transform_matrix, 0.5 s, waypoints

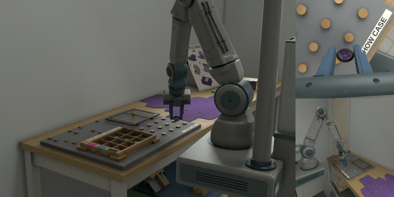R 367 -209 877, 13 -28 -95, -88 -48 2, 30. Base. Camera -314 1274 1374, 47 -85 -25, -87 -48 0
matrix: 0.458 -0.880 0.129 0.367 -0.835 -0.475 -0.277 -0.209 0.305 0.019 -0.952 0.877; gripper: 0.030
base: 0.000 0.000 0.000

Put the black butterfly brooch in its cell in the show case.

matrix: 0.849 -0.499 0.175 0.382 -0.485 -0.867 -0.117 -0.144 0.210 0.014 -0.978 0.879; gripper: 0.029
